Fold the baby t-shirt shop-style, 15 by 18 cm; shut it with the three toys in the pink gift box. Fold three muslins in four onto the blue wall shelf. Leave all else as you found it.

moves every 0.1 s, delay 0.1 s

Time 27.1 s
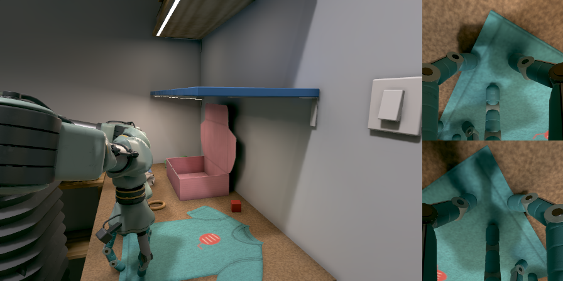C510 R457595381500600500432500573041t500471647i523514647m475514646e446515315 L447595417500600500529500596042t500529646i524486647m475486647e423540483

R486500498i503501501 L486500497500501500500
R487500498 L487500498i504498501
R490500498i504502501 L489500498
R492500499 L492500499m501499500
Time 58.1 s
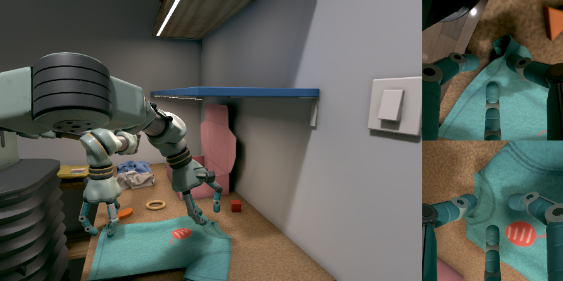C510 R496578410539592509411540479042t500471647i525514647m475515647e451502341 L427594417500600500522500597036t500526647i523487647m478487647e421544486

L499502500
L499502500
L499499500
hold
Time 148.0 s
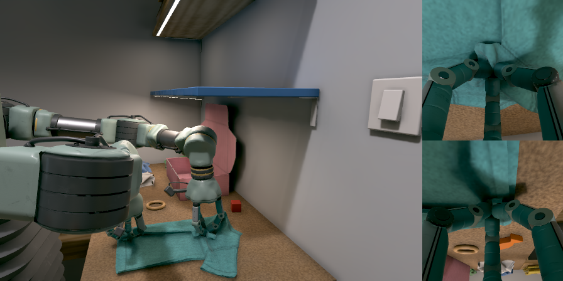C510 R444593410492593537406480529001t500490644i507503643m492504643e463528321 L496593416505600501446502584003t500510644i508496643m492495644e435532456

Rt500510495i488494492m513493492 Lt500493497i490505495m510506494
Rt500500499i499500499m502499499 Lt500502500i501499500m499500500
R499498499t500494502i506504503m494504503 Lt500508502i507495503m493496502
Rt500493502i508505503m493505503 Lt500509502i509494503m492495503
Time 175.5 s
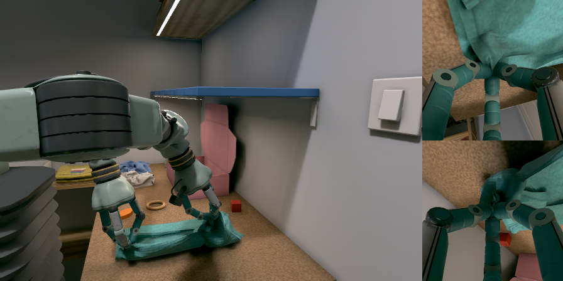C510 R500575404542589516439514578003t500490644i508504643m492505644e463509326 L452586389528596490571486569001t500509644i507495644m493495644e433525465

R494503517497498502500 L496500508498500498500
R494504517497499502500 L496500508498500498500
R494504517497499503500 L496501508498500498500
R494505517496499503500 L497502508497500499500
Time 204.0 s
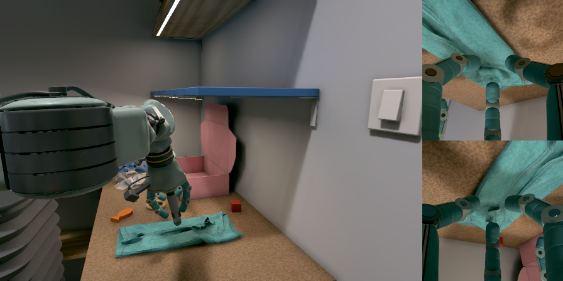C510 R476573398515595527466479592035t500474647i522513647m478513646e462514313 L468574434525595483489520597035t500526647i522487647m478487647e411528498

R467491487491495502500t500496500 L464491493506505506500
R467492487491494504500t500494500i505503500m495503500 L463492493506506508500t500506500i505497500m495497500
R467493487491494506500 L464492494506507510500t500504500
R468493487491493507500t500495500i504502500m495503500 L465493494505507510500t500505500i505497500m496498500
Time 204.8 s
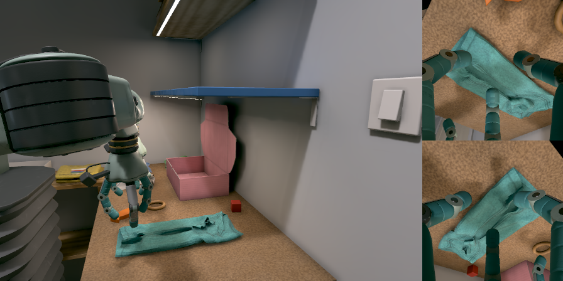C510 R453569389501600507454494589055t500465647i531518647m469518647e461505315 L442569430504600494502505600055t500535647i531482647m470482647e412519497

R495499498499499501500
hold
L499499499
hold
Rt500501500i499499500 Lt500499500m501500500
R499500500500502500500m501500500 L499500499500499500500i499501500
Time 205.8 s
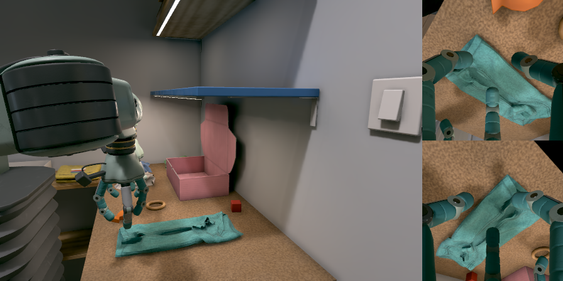C510 R451571389499600504457495590047t500468646i527516646m473516646e461505317 L440571429501600496498504600049t500532646i528484646m472484646e413519496

R496515504499509499500t500509498i489494497m510494497e502509509 L498515495501491500500t500494499i493504498m507504498
R495517504499508500500t500504500i497498500m503498500e502510510 L498517494502491500500t500501501i501500501m499500501
R495518504499508500500t500503501i498499501m502499501 L498518494502492500500t500498500i497502500m503502500
R495520504499507500500t500501502i500500502m500500502 L498519494501493501500t500491497i489506496m511506496
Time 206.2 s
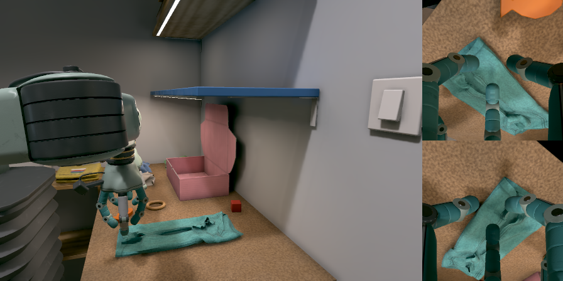C510 R450577391499600503468497595035t500474646i522513645m478513645e462509320 L440577427501600498486503599037t500527646i523487645m478487645e415524494

R495521504498506500500t500504499i495497499m505497499 L498521494501494500500t500497501i498501501m502501501
R495522504498504499500t500502500i499499500m501499500 L498523493501496500500t500500501i500500501m500500501
R496523504499503499500t500504499i496498499m504498499 L498523493502497500500t500496499i496503499m504503499
R496520503499502500500t500508497i491495496m509495496 L499519495t500500501i501500501m499500501
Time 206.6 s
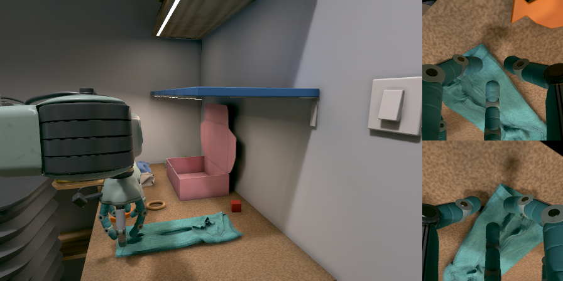C510 R448586392500600501475499597031t500476646i520512646m480512646e463514324 L439586425500600499479501598029t500524646i519489645m481489645e416530492

R497514502499502500500t500501500i499499500m501499500 L500513496501498500500t500495498i495503498m505503498
R498506501t500505499i494496498m506496498 L499507498t500502501i502499501m498499501
R499502500t500498502i502501502m498501502 Li503498502m497498502
Rt500497501i504502502m497502502
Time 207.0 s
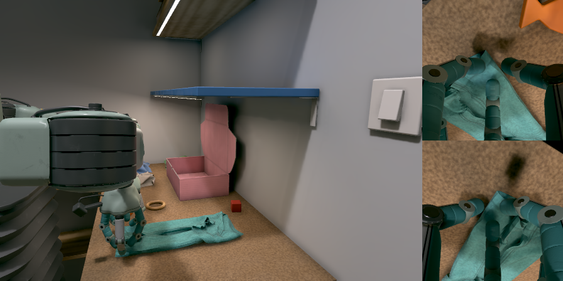C510 R447591393500600500477500597019t500481645i515508644m485509644e463519326 L440591424500600500477500597023t500521645i517491645m484491645e417534490

Lt500501501
Rt500498501 Lm499499500
R499499499 L500499499
R499500499 L499500499
R499501499 L499501499
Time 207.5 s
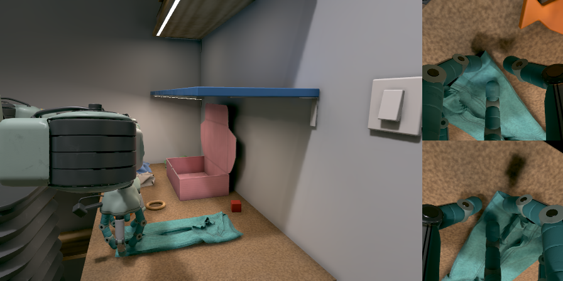C510 R447591393500600500477500597028t500478647i519511646m481511646e463519326 L440591424500600500477500597029t500522647i520489647m481489647e417534490

R499501499 L499501499
R499501500 L499501500
R499502500 L499502500
R499502500 L499502500
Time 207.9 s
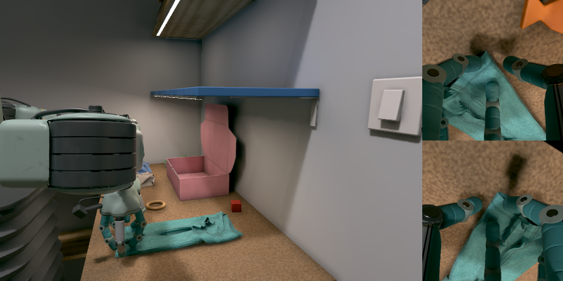C510 R447592393500600500477500597028t500478647i519511646m481511646e463519326 L440592424500600500477500597029t500522647i520489647m481489646e417534490

R499501499 L499502499
R499501499 L499501499
R499501499 L499501499
R499502499 L499501499
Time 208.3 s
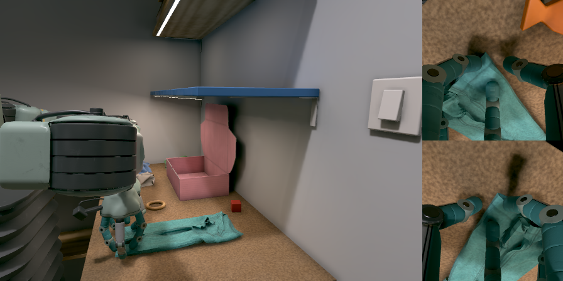C510 R447593393500600500477500597028t500478647i519511646m481511646e463520326 L440593424500600500477500597029t500522647i520489647m481489646e417535490

L499502500
R499501500
R499501500 L499501500
R499502500 L499501499
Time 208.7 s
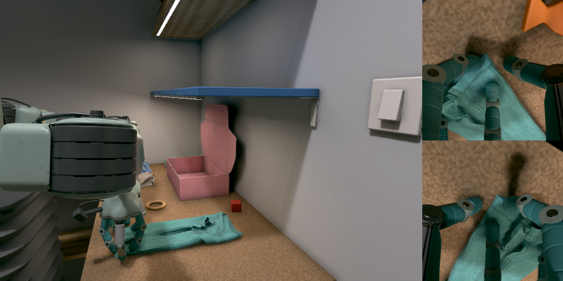C510 R447594393500600500477500597028t500478647i519511646m481511646e463521327 L439594424500600500477500597029t500522647i520489647m481489646e417536490

R499502499 L499502499
R499502499 L499502499
R499499499 L499499500
Lm500500501
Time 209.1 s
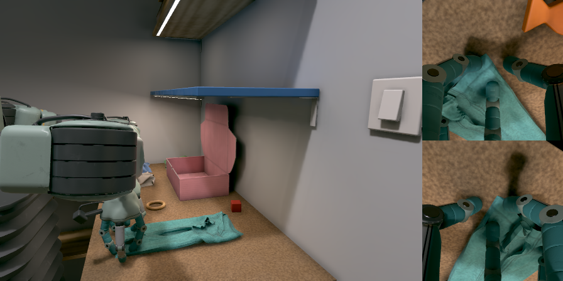C510 R447595393500600500477500597028t500478647i519511646m481511646e463521327 L440595424500600500477500597029t500522647i520489647m481489646e417536490

Rm499500501
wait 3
R500499500m499500500
hold
R499500500 L499501499
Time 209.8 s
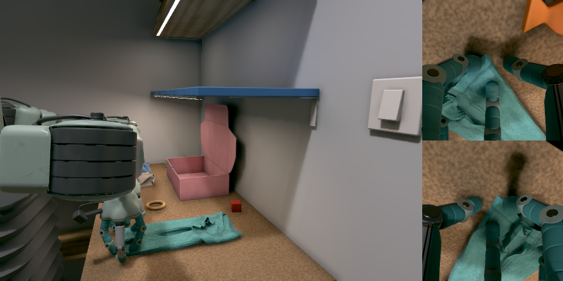C510 R447594393500600500477500597028t500478647i519511646m481511647e463521326 L440594424500600500477500597029t500522647i520489647m481489647e417536490

R499501500 Li500500499
Rt500502500i499499500m500499500 Li499500500m501500500
Rt500504499i496498499m504498499 L499501500t500496499i495502498m505503498
R499501499t500503500i498499500m501499500 Lt500498500i498501500m502501500
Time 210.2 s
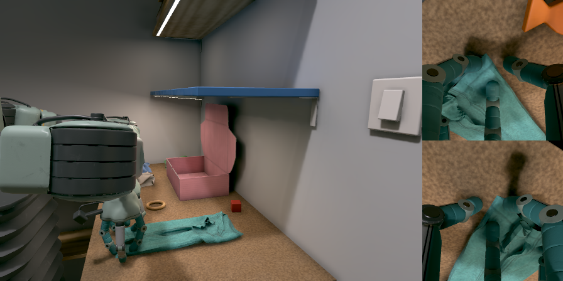C510 R447595393500600500477500597026t500480647i518510646m482511646e463522327 L440595424501600500477500597027t500522646i519489646m482490646e417536490

R499501499t500503499i497499499m503498499 L499501500t500497499i496502499m504502499
Rt500507497i491495496m509495496 Lt500491496i490506495m511506495
R499501499t500501500i499500500m500500501 L499501500t500499500i499500500m501500500
R499501499t500503499i496498499m503498499 L499501500t500495499i494503498m506503498
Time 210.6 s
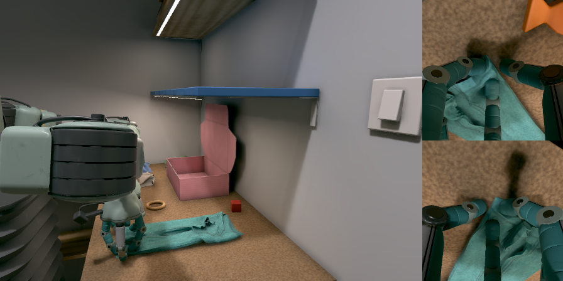C510 R447595393500600500477500597015t500485645i513507644m487508644e463522327 L440595424500600500477500597013t500515644i512493644m488493644e417536490

Rt500496502i504502503m497502503 Lt500503502i503498502m497498502
R499501499t500499501i502501502m498501503 L499501499t500498500i498501500m502501500
Rt500501500i499500500m500500501 L499502499t500502501i503499502m497499502
Rt500506498i494497497m505497498 Lt500497499i497502499m503502499
Rt500511495i488493493m511494494 Lt500491496i490505495m510505495
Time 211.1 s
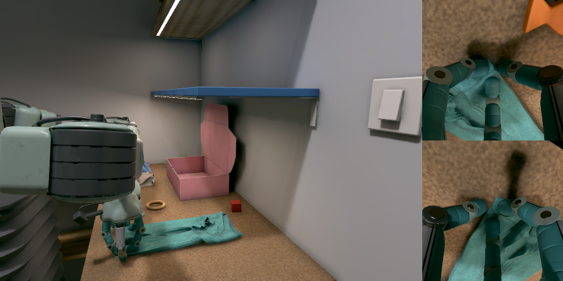C510 R448595393500600500477500597013t500485645i512507645m488507645e463522326 L440595424501600500477500597012t500516645i512494644m489494644e417537490

Rt500512494i485491491m514492491 Lt500485493i483509490m517509490
Rt500496502i504503503m496502503
Rt500499501i500501501m501500501 Lt500491496i489507494m511506494
R499500500t500503499i494499498m506497498 L499500500t500493497i490506495m510505495
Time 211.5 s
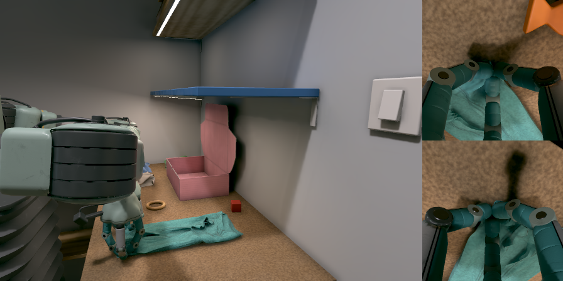C510 R447596393500600500477500597004t500489644i509504643m491505643e463522327 L440596424500600500477500597002t500510643i508496642m492496642e417537490

R499501500i493497497 L499501500i492505496m509505496
Rt500503499i495498498m504498498 Lt500495498i493504497m507504497
R499501499t500501500i497500499m502499499 L499502500t500496499i495503498m505503498
Rt500499501i499501500m501501501 Lt500498499i497502499m503501499
Rm501500500 L499502500t500497499m504502499
Rt500503499i495498498m505498498 Lt500494497i493504496m507504496
Rt500506497i491496495m509496496 Lt500492497i491505495m510505495
Rt500512494i485492490m515492491 L499501500t500486493i484509489m517509489
Rt500514492i481490487m519490487 Lt500483490i480511485m520511485
Rt500516490i478489484m522488484 Lt500482489i478513484m522513484
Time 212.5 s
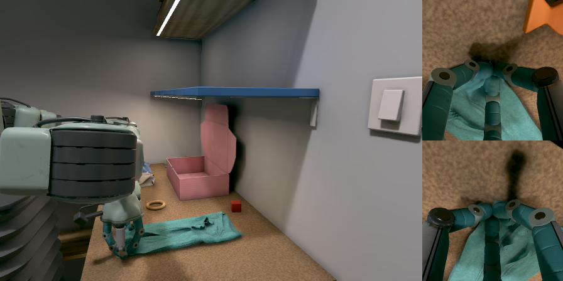C510 R448596393500600500477500597000t500492644i507502643m492504643e463522327 L440596424500600500477500597002t500510644i507495643m492496643e417537490

Rt500517490i478489484 Li478513483m522513483
Ri478490484
Rm523487483 L499502500
hold
Rt500517489
hold
L499501500
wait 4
R499499499501500500500 L499499500
R499497499501500499500 L500497500499500499500
R500492499503500498500 L501492500499500497500
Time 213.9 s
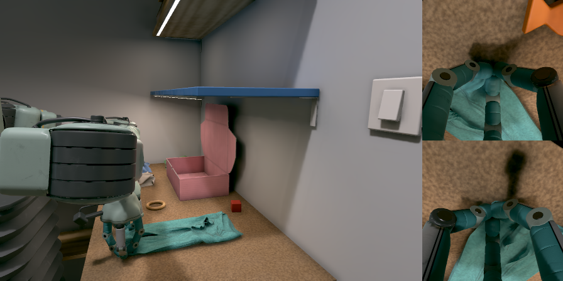C510 R448596393500600500477500597000t500493644i507501643m492504643e463522326 L440595424500600500477500597002t500510644i507496643m492496643e417537490

R502486500504500497500 L502487501498500495500
R504482500505500496500 L503482502498501494500
R504480500505500495500 L504480502497501493500
R505480500505500494500 L505480503498500493500
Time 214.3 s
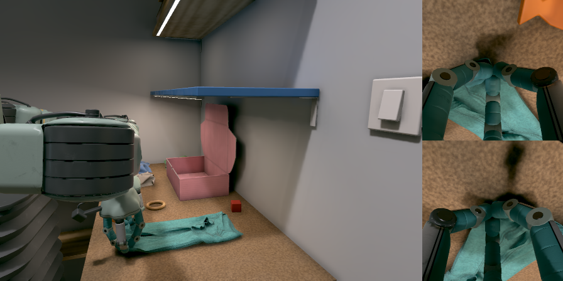C510 R449591393504600505477496597000t500493644i507501643m492504643e463520324 L441591425507600498478504597002t500510644i507496643m492496643e416535492

R506480500505500494500 L506481503498500493500
R508482501505500494500 L508482503498500493500
R509482502506500494500 L509482503498500492500
R510482502506500494500 L510482504498500491500
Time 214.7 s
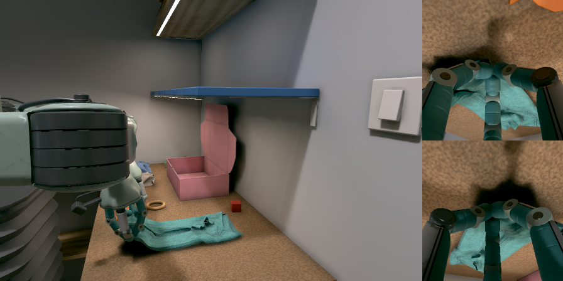C510 R452584394512599512476491597000t500493644i507501643m492504643e463516320 L444584426516599494478509597001t500509644i507496643m492496643e413532495

R512483502506500493500 L510482504498500491500
R512484502505500493500 L511483505498500492500
R513484502504501493500 L512484504499500492500t500482489
R513485502504501493500 L513486505500500492500
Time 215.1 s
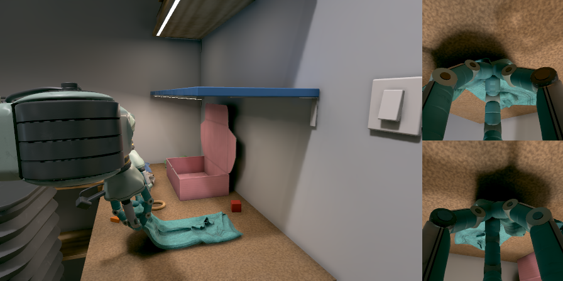C510 R457578395521596519476486596000t500493644i507501643m492504643e462513317 L449578427527596492480514597001t500509644i507496643m493496643e411529498

R513486503504500493500 L513487504500499492500
R514487503503500493500 L513487505500499492500
R514487503503500493500 L514487504501499492500
R515488503502501493500 L514488505501500492500
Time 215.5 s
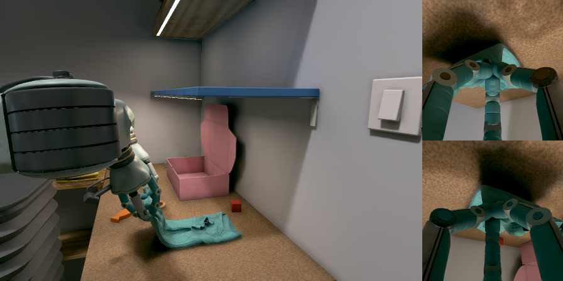C510 R463573397529593523475484595000t500493644i507501643m492504644e462510315 L455573429537593492480516597001t500509644i507496643m493496643e410527499

R515489504503501493500e499493500 L515489505501500493500
R516490504502501493500 L516489505501499493500
R516490504502500492500 L516490505501499493500
R515492504502500493500 L515491504501500493500
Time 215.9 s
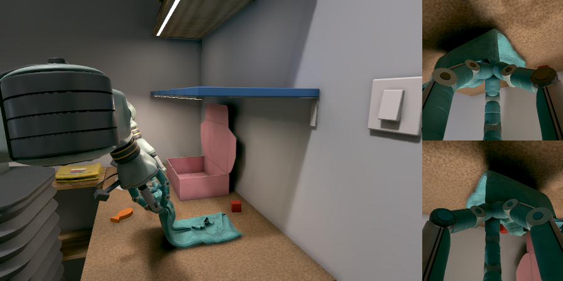C510 R469569398538589526474483595000t500493644i507501643m492504644e462507315 L461569432545589494481517597001t500509644i507496643m493496643e409525500

R513493503502500494500 L513493504501500494500
R510494502 L510494503501499495500
R506496501501500497500 L506496502501499497500
R502497501
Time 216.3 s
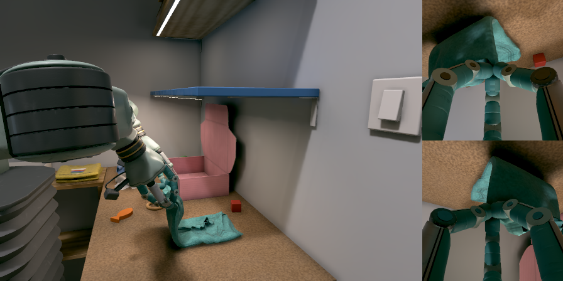C510 R475567400544586527473483595000t500493644i507501643m492504644e461506315 L466567433552585495482517597001t500509644i507496643m493496643e409525500

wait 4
R499499499
R500499499
R501500500 L501499500
R503500501 L504500501
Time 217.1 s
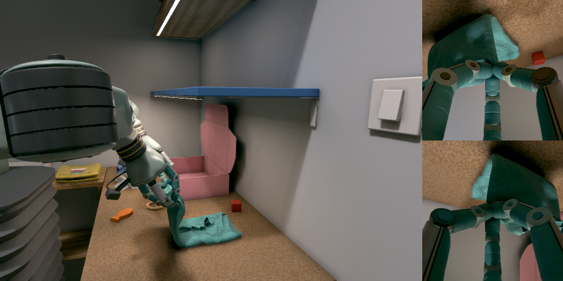C510 R475566400545585528473483595000t500493644i507501643m492504644e461506315 L467566433552585495482517597001t500509644i507496643m493496643e409525500

R507501502501500500500 L507501502499500499500
R511502502 L510502503
R514503503502500499500 L513504504499501498500
R514504504502500499500 L515504504
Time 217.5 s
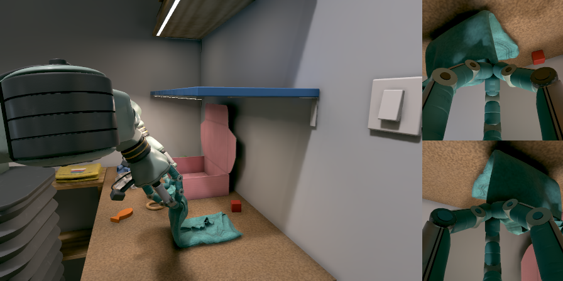C510 R478567401545585528473483595000t500493644i507501643m492504644e462508315 L469567434553585494482518597001t500509644i507496643m493496643e409526500

R515505504502500499500 L516505505499500499500
R515505504 L516505504499500499500
R515506504 L515506504499500499500e502505497
R515506504501500500500 L515505504
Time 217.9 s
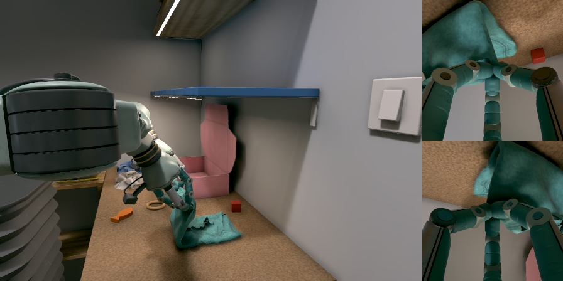C510 R484569402545584530473481594000t500493644i507501643m492504644e462511315 L476570436554584493483519597001t500509644i507496643m493496643e409529500

R515506504 L515505504499500500500
R515506503500500501500 L515507504499500501500
R515506503500499503500e501506507 L515507504499501503500
R515507503499499505500e501504508 L514507504499501505500
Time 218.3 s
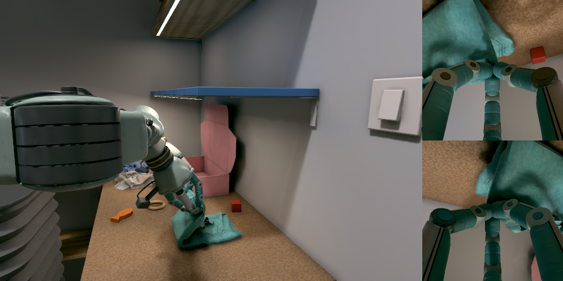C510 R490572404545584531473480594000t500493644i507501643m492504644e462514316 L482572438554584492483520596001t500509644i507496643m493496643e410531499

R514508504499499506500 L514507504499501506500
R514508504498499507500 L515508504499500507500
R514509504498499508500 L515508504498501508500
R514509503498499509500 L514509504498501509500
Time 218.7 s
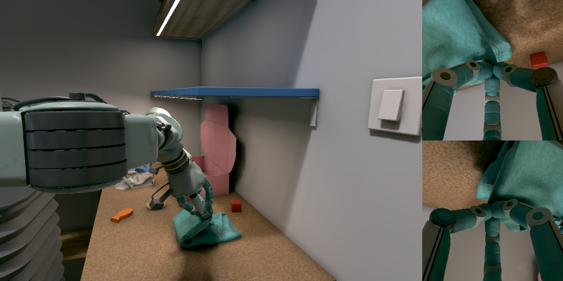C510 R496576406537588530473480594000t500493644i507501643m492504644e463516319 L488576439547588490482520596001t500509644i507496643m493496643e412532496

R514509503498499509500 L514509504498501509500
R514509504498499509500 L513509503499501509500
R513510504497499509500 L513509503499501509500
R512511503497500509500 L512510503499501509500
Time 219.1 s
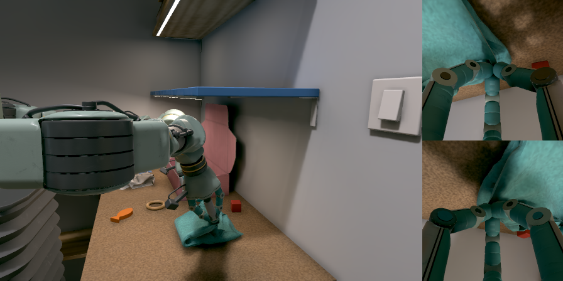C510 R502581408524593527474479594000t500493644i507501643m492504644e463519327 L494581441534593487481520596001t500509644i507496643m493496643e418531490

R512511503496500509500 L512512503499500510500
R512512503496499509500 L512512503499500511500
R511511503496499509500 L511511503500501510500
R508509502496499508500 L508508502500501509500
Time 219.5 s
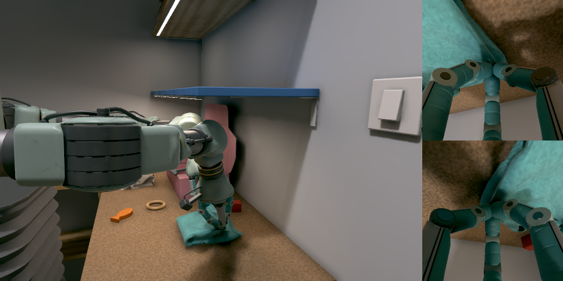C510 R506585409514596523476481595000t500493644i507501643m492504644e463521334 L498585442522596486479519596001t500509644i507496643m493496643e422531484

R504505501497500506500 L505505501500500506500
R501502501 L502502500500500504500
R500501499500500501500
R499500499
